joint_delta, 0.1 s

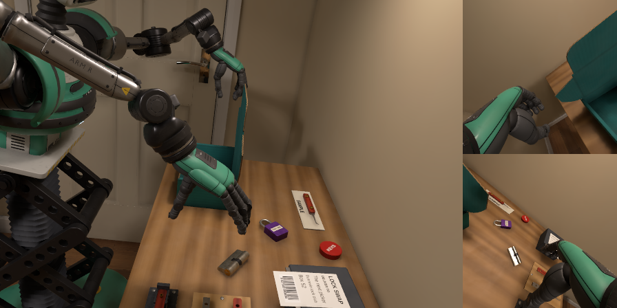R joints 13 133 -17 124 102 -26 33, 458 -367 146, 0 0 -100, 100 0 0, 96, tips 15 -12 123, 21 106 124, 4 106 125, -13 107 122, -28 104 102. L joints 86 61 -58 124 65 -92 57, 485 189 201, 0 0 -100, -100 0 0, 30, tips 15 -25 125, 21 -69 125, 4 -69 125, -12 -70 122, -27 -72 110. Torso joints 228. Base. Camera 450 -913 532, 6 90 -43, 99 0 12

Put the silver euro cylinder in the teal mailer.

R510500492505501501497500 L501501501506501497504499i500500499m500500500r500500500l500500500 B514504500
